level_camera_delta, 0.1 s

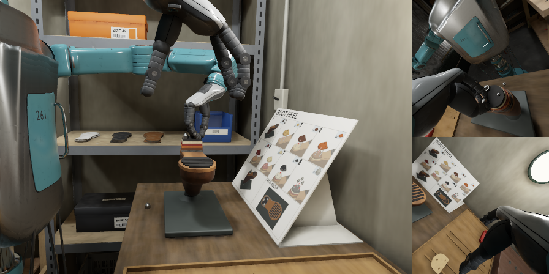R -16 -4 400, 0 100 0, 97 0 24, 96, tips 15 -12 123, 21 106 124, 4 106 125. L -20 114 819, 0 100 0, 70 0 71, 9, tips 15 -31 124, 24 -56 126, 6 -55 126. Base. Camera 314, 0 15 99, 100 -2 0

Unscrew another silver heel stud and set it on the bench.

R500500500 L501502501500466499491t501489497i499507498m500506497 B500500500
